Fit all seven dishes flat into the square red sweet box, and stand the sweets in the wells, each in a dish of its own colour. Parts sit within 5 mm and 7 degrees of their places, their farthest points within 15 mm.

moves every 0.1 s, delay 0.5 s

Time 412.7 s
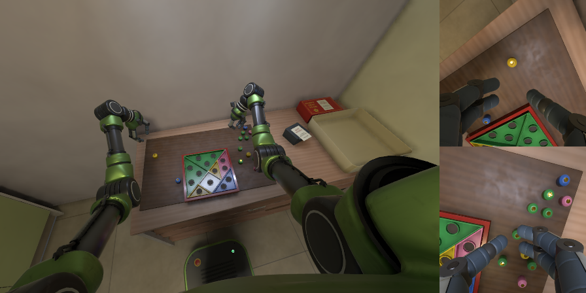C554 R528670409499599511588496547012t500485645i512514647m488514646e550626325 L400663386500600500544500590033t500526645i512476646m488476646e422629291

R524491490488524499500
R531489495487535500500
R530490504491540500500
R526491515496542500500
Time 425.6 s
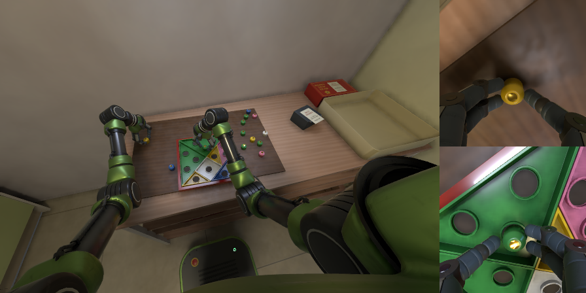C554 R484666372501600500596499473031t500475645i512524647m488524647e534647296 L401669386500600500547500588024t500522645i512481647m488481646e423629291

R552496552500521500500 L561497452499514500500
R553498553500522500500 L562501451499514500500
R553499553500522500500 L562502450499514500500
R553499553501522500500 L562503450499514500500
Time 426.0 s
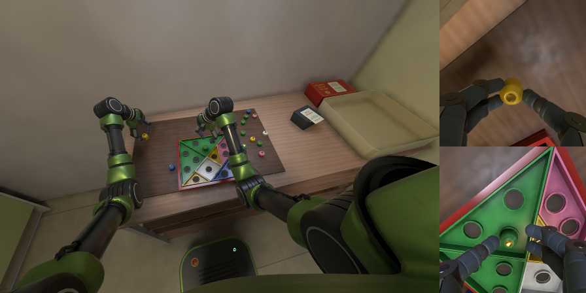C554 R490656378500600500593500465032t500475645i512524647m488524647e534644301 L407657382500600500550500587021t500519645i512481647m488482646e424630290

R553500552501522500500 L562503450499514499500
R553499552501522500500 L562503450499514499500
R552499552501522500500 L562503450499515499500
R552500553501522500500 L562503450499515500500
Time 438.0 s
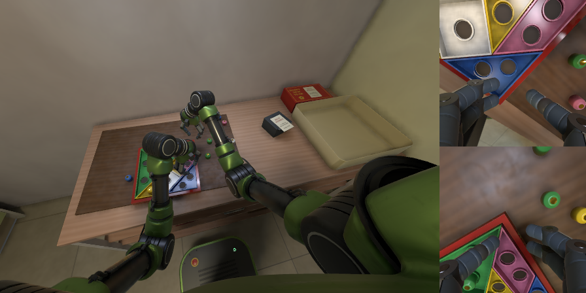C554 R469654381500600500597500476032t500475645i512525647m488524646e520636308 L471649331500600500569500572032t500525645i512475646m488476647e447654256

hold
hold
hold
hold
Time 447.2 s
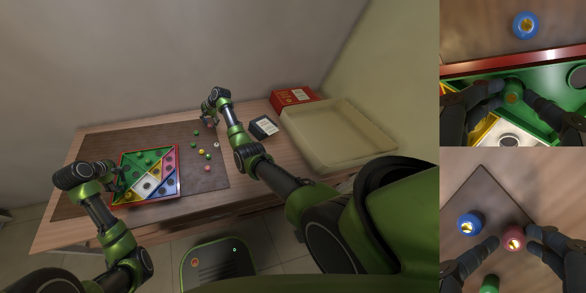C554 R488670415500600500590500456032t500475645i512525647m488524646e531623325 L393667320500600500504500600021t500519645i512482646m488482647e435657243

Rt500505500i500495500m500495500 L500500499500502500500t500503500i500497500m500497500
R501500499500498500500t500500501i500495500m500495500 Lt500504500i500496500m500496500
R501498499t500502499i500499499m500499499 L500499500500502500500t500503500i500496500m500496500
R501490499t500505498i500497499m500497499 L501492500m500496500
R500479498500499500500t500509496i500495498m500495498 L500483500t500501500
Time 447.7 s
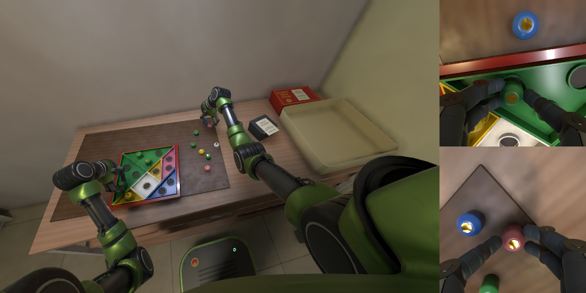C554 R488670415500600500590500457025t500479645i512520646m488521647e531623325 L393667320500600500505500600022t500521646i512481647m488481647e435657243

R496463494500497500500t500509497i500494498m500494498 L494470500i500499500
R490453486500494500500i500493498m500493498 L486462501500501500500t500501500
R478459472500488500500 L470466503500503500500
R466473459500481500500 L457479505500505500500
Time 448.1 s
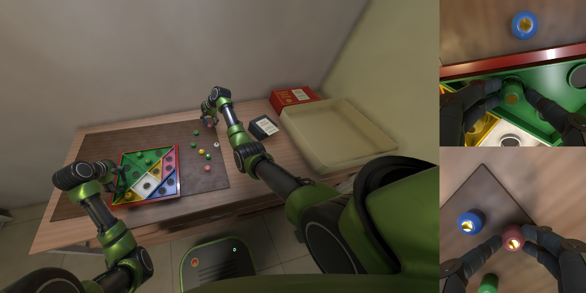C554 R488670415500600500591500458022t500479646i512519647m488519647e531622325 L393668320501600500507500600030t500524646i512477647m488477647e435657243

R458488449500476500500 L451499505500505501500
R453496445500473500500 L455515505500505501500
R453500443500472500500 L469522503
R453501443499472500500 L483522501
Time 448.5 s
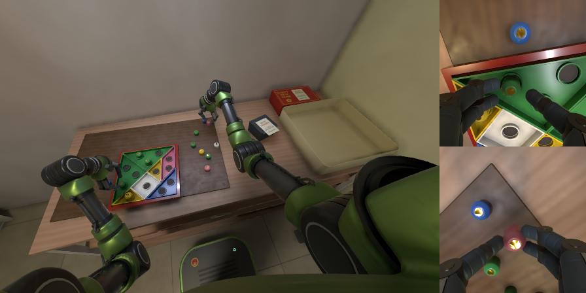C554 R486660413499600500592501462020t500481645i512519647m488519647e530622326 L391659320500600500508500600032t500525646i512476647m488475647e432656247

R453502443499472500500 L494515500
R453502443499472500500
R453502443500472500500
R453503443500472500500
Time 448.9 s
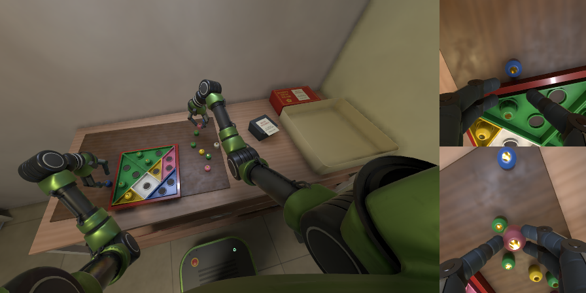C554 R474655398500600501599500486020t500481645i512519647m488519647e526625321 L377659322500600500513500599033t500526646i512476647m488475647e423652253

R454502444500472500500 L501500499
R456502446499473501500
R464501455499477501500
R473501466499483501500
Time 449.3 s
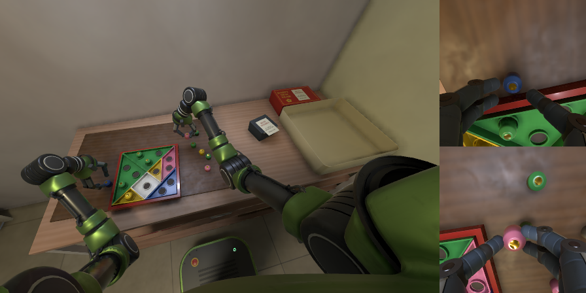C554 R458656380500600500599500517020t500481645i512518647m488519647e519629314 L373664322500600500514500599033t500526646i512476647m488475647e423652252

R484500480500489500500
hold
R498499496500498500500
hold
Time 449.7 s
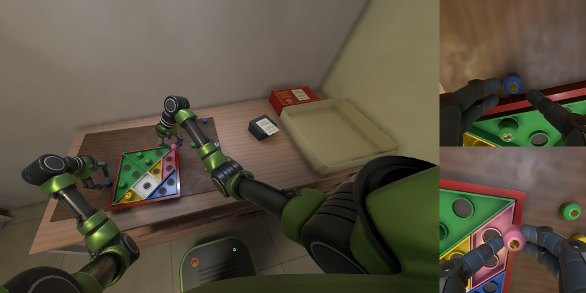C554 R442657362500600500588500548020t500481645i512518647m488519647e511630307 L374664322500600500514500599033t500526646i512476647m488475647e423652252

hold
hold
hold
R502499499
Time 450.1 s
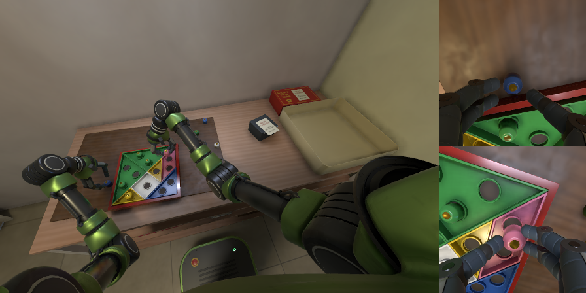C554 R438657357500600500583500556020t500481645i512518647m488519647e508629306 L374664323500600500514500599033t500526646i512476647m488475647e423652252

hold
hold
R502499500
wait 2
R501505499 L501504500
R501512498 L501509501501500500500
R501517497 L502514501
R501518497 L502515500
R500516497 L501514500
R501513498 L501511499500500500500
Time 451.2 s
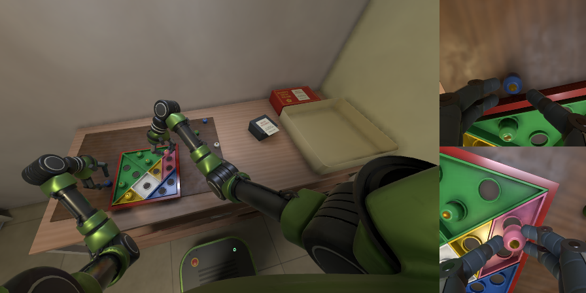C554 R438657357500600500583500556020t500481645i512518647m488519647e508629306 L373664323500600500514500599033t500526646i512476647m488475647e423652252

R501510499 L501507499
R501508499
hold
hold
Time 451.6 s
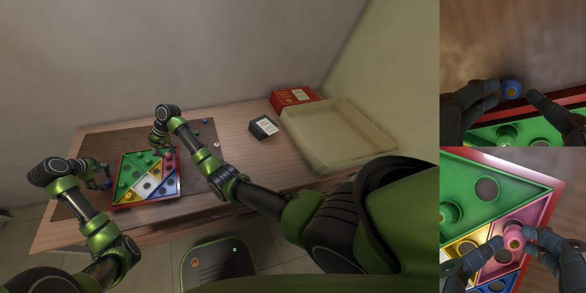C554 R438662356500600500583500556020t500481645i512518647m488519647e509631305 L374668323500600500514500599033t500526646i512476647m488475647e424653251

hold
hold
Rt500505499i500495498m500494498 L501499499500501500500t500496500i500504500m500505500
R501499500500501500500t500502500i500498500m500498500 Lt500495500i500505500m500506500
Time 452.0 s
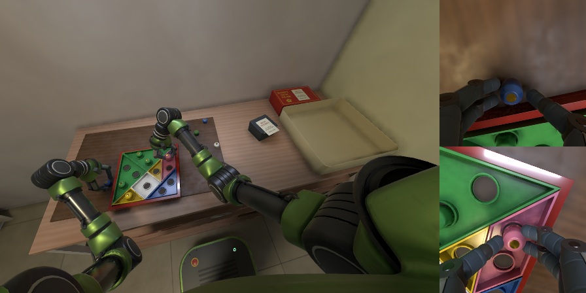C554 R438666356500600500583500556020t500481645i512518647m488519647e509632304 L374671323500600500514500599033t500526646i512476647m488475647e425653250

R501499500500502500500t500499500i500501500m500501500 L501499500500502500500t500495500i500505500m500506500
Rt500498499i500503500m500503500 Lt500495500i500505500m500506500
R501499499500502500500t500497500i500504500m500504500 L501499500500502500500t500495500i500505500m500506500
R502497499t500497500i500504500m500504500 L501497499t500499499i500501499m500502499
R502489499 L501490499t500496498i500503499m500504498
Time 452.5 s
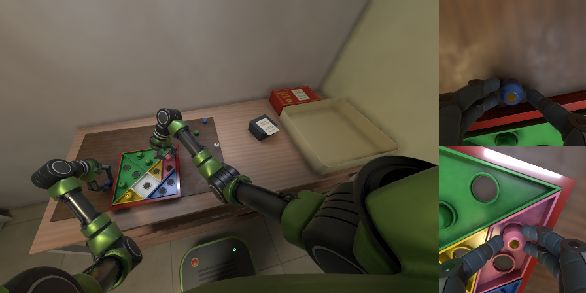C554 R438666356500600500583500556020t500481645i512518646m488519647e510632304 L374671323500600500514500599032t500525646i512477647m488476647e425653250

R503478502500502500500t500498500i500502500 L502480499t500492497i500505498m500506497
R510468514500508500500t500498500 L506464499t500490497i500506498m500507497
R519464529500517500500 L514454499500501500500t500491497
R529472545500527500500 L532458501500503500500i500507498m500508498
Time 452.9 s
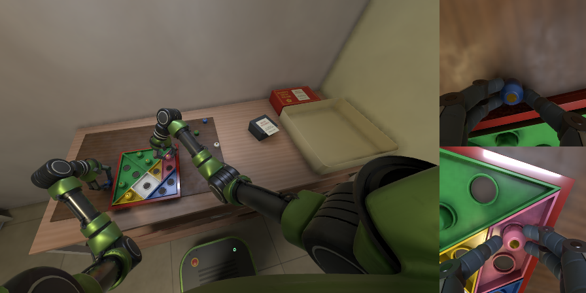C554 R438666356500600500584500554026t500478645i512522647m488522647e510632303 L374671323500600500516500599022t500520646i512481647m488481648e425653250

R535482556500533501500 L550471501500505500500
R539492563500537501500 L564486502500507500500
R541497565500538500500 L569495501500508500500
R542499566500539500500 L571500501500508500500
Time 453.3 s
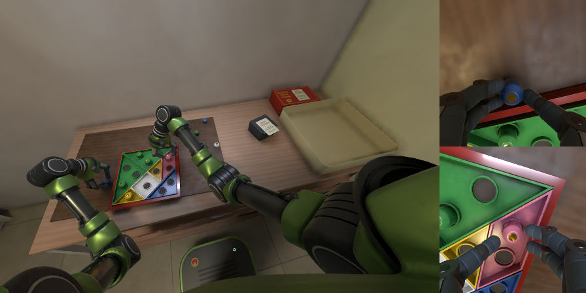C554 R439661357500600500585500552031t500476645i512524647m488524647e509631304 L374666323500600500516500599021t500520645i512481647m488482647e424653251

R541499566501539500500 L571502501500508499500
R541499566501539500500 L572502501500508499500
R541499566501539500500 L572502502500508499500
R542500566501539500500 L572502502500508500500
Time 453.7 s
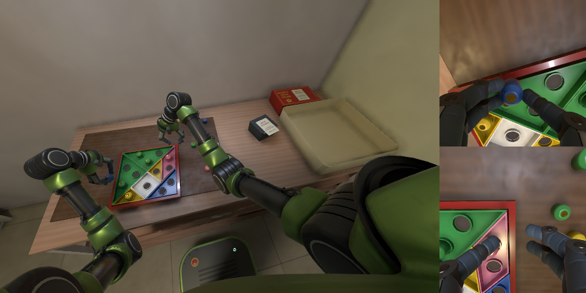C554 R448655373500600500597500523032t500475645i512524647m488524647e513628311 L386656323500600500521500598020t500519645i512482646m488482647e426653253

R541502565501539500500 L572502501500508500500
R540509563501538499500 L570502501500508500500
R537516558501536499500 L567502501500508499500
R528522544501527499500 L555502501500507499500
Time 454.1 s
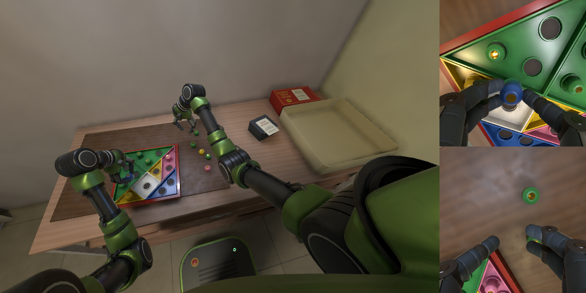C554 R462654396500600499597500475032t500475645i512524647m488524647e519622320 L411656324500600500530500595020t500519645i512482646m488482647e437656248

R517524527501517500500 L541501500500505499500
R508518512 L524501499
L512500499
R501503500
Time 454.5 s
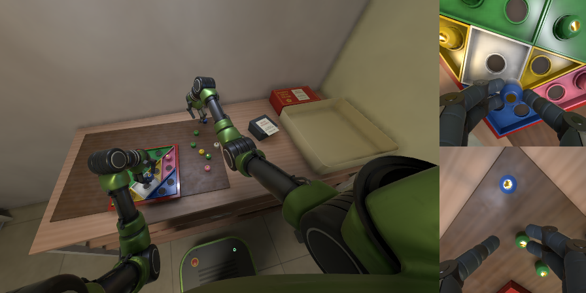C554 R474656417500600499578500438032t500475645i512524647m488524647e522613329 L433657325499600500538500592020t500519645i512482646m488482647e443657245

hold
hold
hold
hold
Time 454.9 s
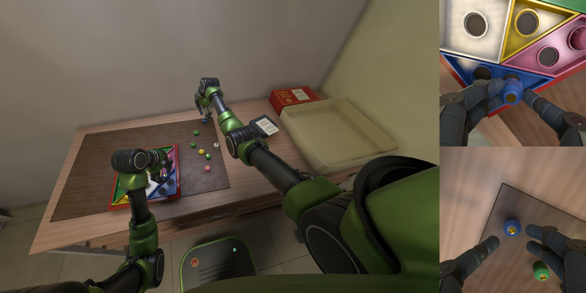C554 R480663426500600499565499424032t500475645i512524647m488524647e523608332 L446657325500600500543500590020t500519645i512482646m488482647e445657243

hold
hold
R499498498
hold
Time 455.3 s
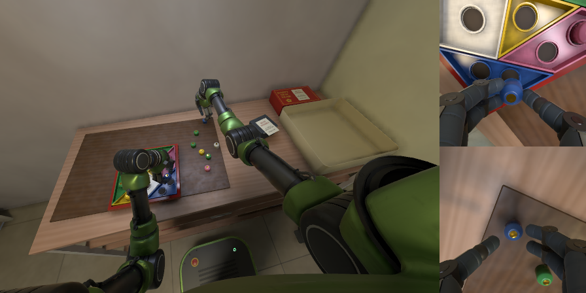C554 R480664427500600500564500424032t500475645i512524647m488524647e523608332 L446658325500600500543500590020t500519645i512482646m488482647e445657244

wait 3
R501505498501501500500 L500505498
R501511498 L500511498
R501516497 L500517497
R500516498 L500518497
R500514498 L500517497
R500511498 L500515498
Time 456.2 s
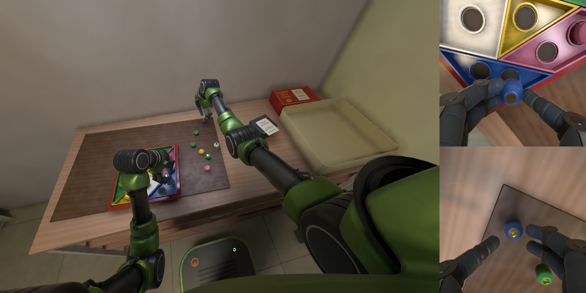C554 R480663426500600500564500424032t500475645i512524647m488524647e523608332 L446658325500600500543500590020t500519645i512482646m488482647e445657244

R501506499 L500513498
L500511499
R501500499 L500507499
hold
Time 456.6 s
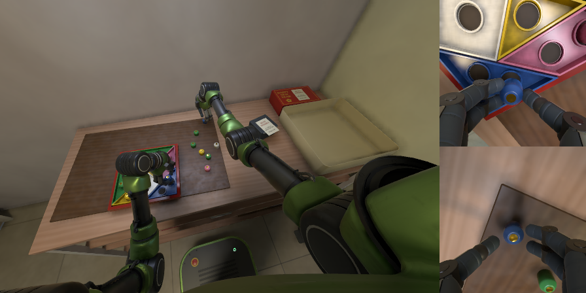C554 R480667426500600500564500423032t500475645i512524647m488524647e523609332 L446662325500600500543500590020t500519645i512482646m488482647e446658240

hold
hold
hold
R500499498500499500500t500504500i500495500m500494500 Lt500496499i500504499m500504499
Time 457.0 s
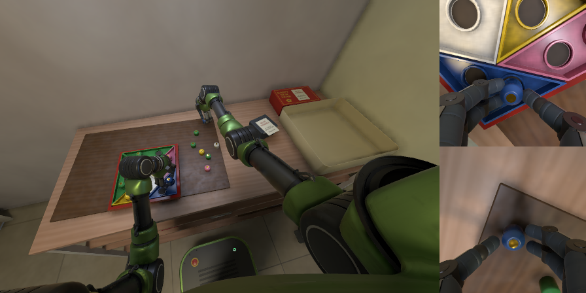C554 R480671426500600500564500423032t500475645i512524647m488524647e523609332 L446666324500600500543500590020t500519645i512482646m488482647e446658237

Lt500499500i500501500m500501500
R500499498500498500500t500504501i500495500 L501499499500499500500t500502500i500498500m500498500
Rt500504501i500494500m500494500 L501499499500498500500t500503500i500497500m500497500
R501499499500498500500t500502500i500494500m500494500 Lt500504500i500496500m500496500
R501497499t500502499i500499499m500498499 L500498499501498500500i500496500m500496500
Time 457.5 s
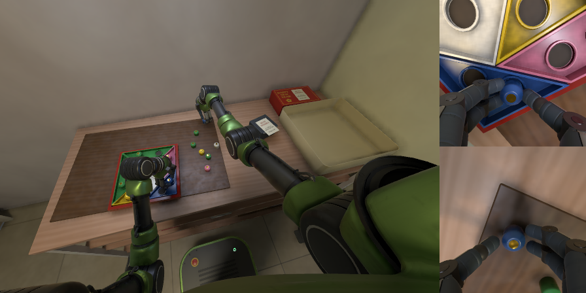C554 R480671426500600500564500423032t500475645i512524647m488524647e523609332 L446667324500600500543500590020t500519645i512482646m488482647e446659236

R501489499t500505498i500497498m500497498 L500489499m500496500
R500477497500499500500t500509497i500495498m500495498 L499477499t500501500
R497461489500497500500t500510497i500493498m500494498 L494460500t500501500
R493452479500494500500m500493498 L486449500500499500500m500500499
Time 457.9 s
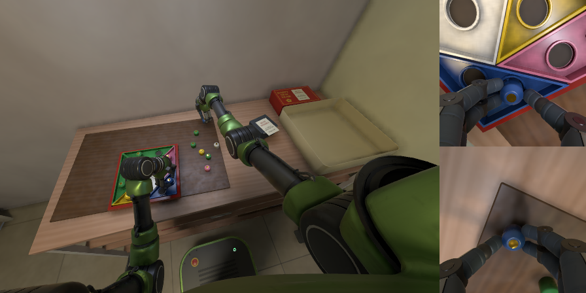C554 R480671426500600500565500424022t500479646i512518647m488518647e523608332 L446667324500600500542500591027t500523645i512479647m488479647e446659236

R487459460500489499500 L466454500500497500500
R481474444500484499500 L447467500499495500500
R476489432500480499500 L432483501499493501500
R473497427500478500500 L425492501499493501500
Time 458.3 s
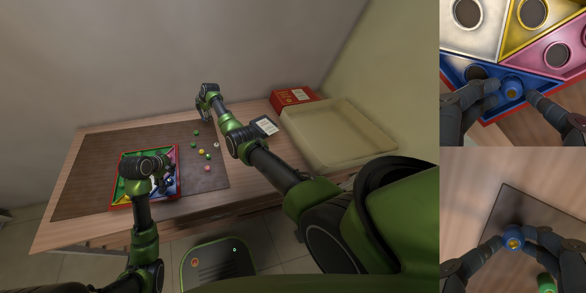C554 R480665426500600500566500425020t500480645i512518647m488518647e523609332 L446662324500600501541499591032t500525645i512476647m488475647e446658239

R473501425499477500500 L424497501500492501500
R473502424499477500500 L426499501500492501500
R474502425499477500500 L438499501
R474503425499477500500 L453499501500495501500
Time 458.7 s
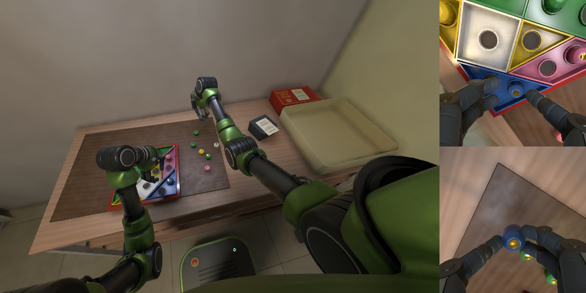C554 R475655414500600501575500433020t500481645i512518647m488518647e523617326 L435650325501600501538499592032t500525646i512476647m488476646e443656248

R474503425499477500500 L472499500
R473503425499476500500
R473502425499476500500
R473502425499476500500
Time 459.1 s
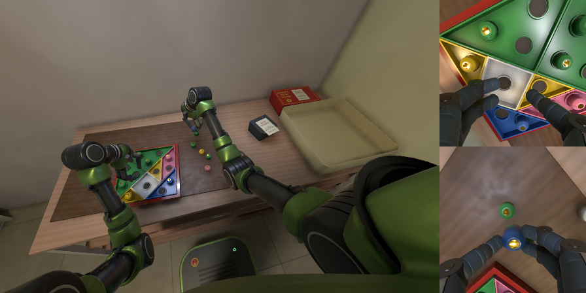C554 R466655389500600501590501456020t500481645i512518647m488518647e522633311 L409649326500600500529500596032t500525646i512476647m488476646e433654254

R473502425499476500500
R474502426499476500500
R474502426499476500500
R474502426499476500500
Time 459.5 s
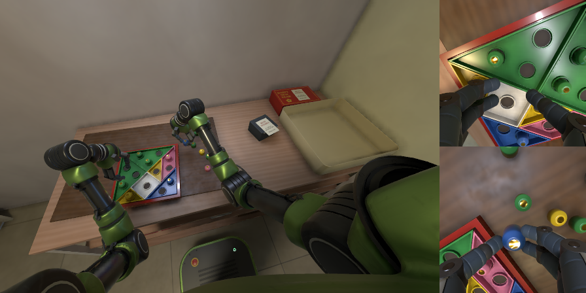C554 R459656369500600501597500477020t500481645i512518647m488518647e521639302 L402649326500600500527500596032t500525646i512476647m488476646e430653255

R474502427499477500500
R475502430499478500500
R480501441500481500500
R485501455500486500500
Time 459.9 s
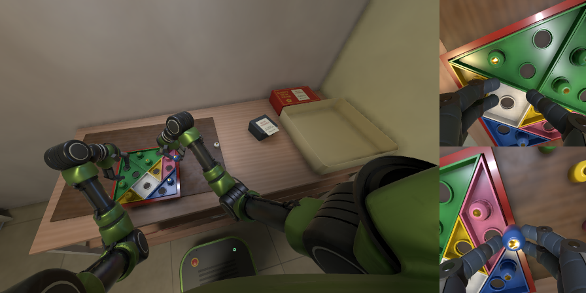C554 R450657346500600501600500503020t500481645i512518647m488518647e519644292 L402649326500600500527500596032t500525646i512476647m488476646e430653255

R492500472500491500500
hold
hold
hold
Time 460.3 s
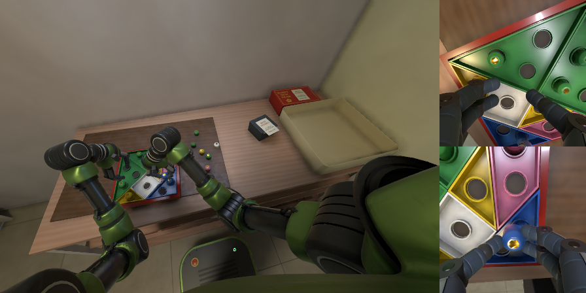C554 R441658323500600501596500527020t500481645i512518647m488518647e517647284 L402649326500600500527500596032t500525646i512476647m488476646e430653256

hold
hold
hold
R501500500
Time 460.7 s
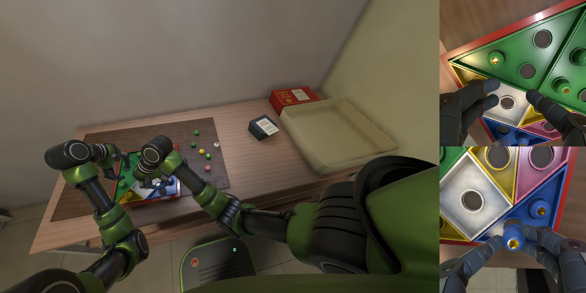C553 R438658314500600501593499537020t500481645i512518647m488518647e516647280 L402649326500600500527500596032t500525646i512476647m488476646e430653256

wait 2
R502505499
R502510498
R502515498
R502516498
R502516498
R501515498
R501513499
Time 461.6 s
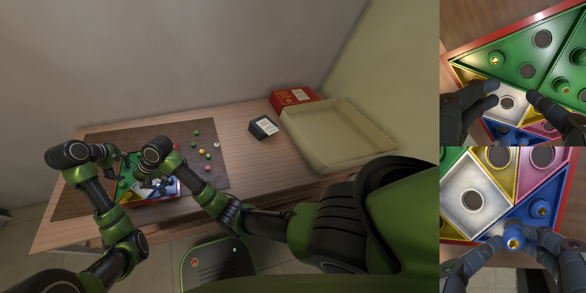C554 R438658314500600501593500537020t500481645i512518647m488518647e516647280 L402649326500600500527500596032t500525646i512476647m488476646e430653256

R501510499
R501506500
hold
hold
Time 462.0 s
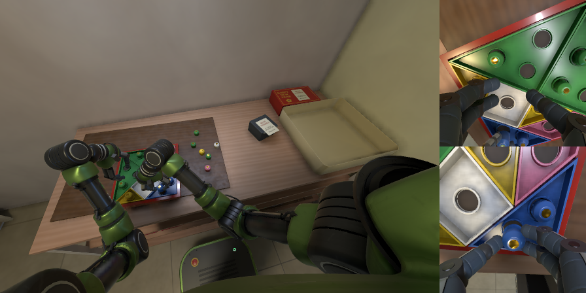C554 R439663314500600501593500537020t500481645i512518647m488518647e518649278 L402649326500600500527500596032t500525646i512476647m488476646e430653256

hold
R501500499500501500500t500506498i500494498m500494498 L501499499500501500500
Rt500502499i500498499m500498499
R501500499500502500500t500499500i500501500m500501500 L501499499500502500500
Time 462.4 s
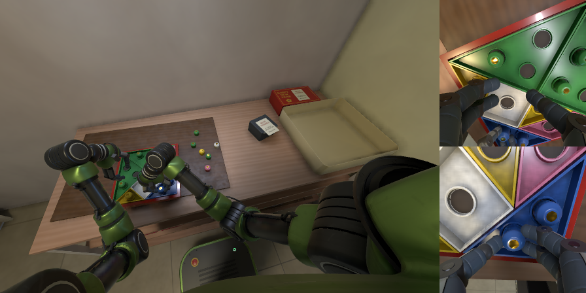C554 R439667314500600501593499537020t500481645i512518647m488518647e520650277 L402649326500600500527500596032t500525646i512476647m488476646e430653256

Rt500498500i500502500m500502500
R501500499500502500500t500497500i500504500m500504500 L501499500501502500500
R501498499t500496500i500505500m500505500
R501490499t500496500m500505500
R502479500t500498500 L501499499
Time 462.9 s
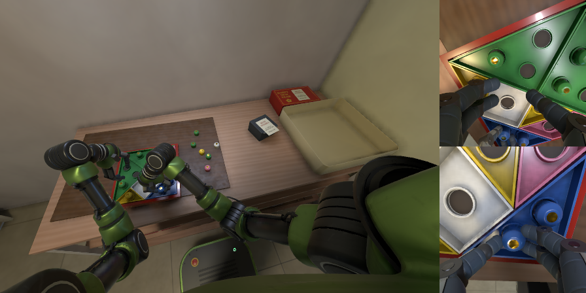C554 R439667314500600501593499537021t500480645i512518647m488518647e520650277 L402649326500600500528500596032t500525646i512476647m488476646e430653256

R503462502t500499500
R506451506500501500500 L502499499
R517453520500505500500 L506499502
R529465534500508500500 L512500505500502500500
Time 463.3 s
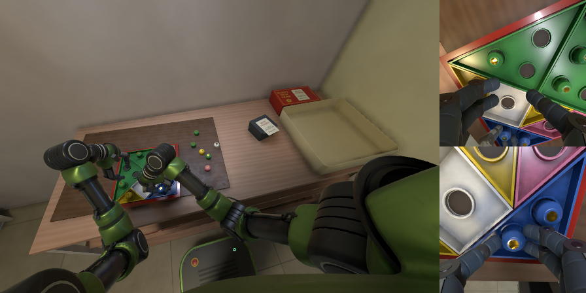C554 R439668314501600500594499535028t500477645i512522647m488521647e520650277 L402649326500600500529500596032t500525646i512476647m488476646e430653256

R539479547500511500500 L521500510500504500500
R543490553500513500500 L530501515500507500500
R545496555500513500500 L538501519500508500500
R545499555500514500500 L543502521500510500500
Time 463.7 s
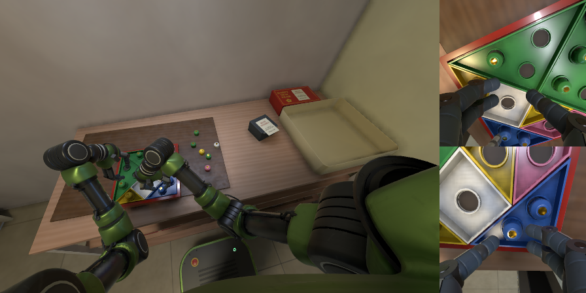C554 R439658314500600501594500535033t500475645i512524647m488524647e517648279 L402649326500600501530499596032t500525646i512476647m488476646e430653256

R546499556500513500500 L546502522500511500500
R546499556500514500500 L547502523500511500500
R546500556500514500500 L548502524500511500500
R546500556500514500500 L548502524500512500500
